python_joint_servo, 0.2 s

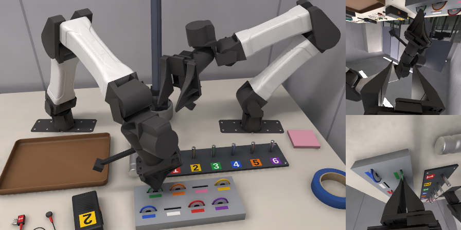R joints 43 29 85 52 70 -52, 354 13 43, -8 40 -91, -99 -14 2, 2. L joints 84 -40 154 -13 141 3, 220 45 187, 84 -53 -12, 54 84 9, 51. Camera 878 66 627, -81 -2 -58, -2 100 -1
right.servo_j([0.757, 0.514, 1.483, 0.911, 1.222, -0.907])
right.gripper.move(0.002)
left.servo_j([1.458, -0.697, 2.680, -0.226, 2.457, 0.053])
left.gripper.move(0.051)

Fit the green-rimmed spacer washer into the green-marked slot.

right.servo_j([0.758, 0.511, 1.492, 0.901, 1.223, -0.907])
right.gripper.move(0.000)
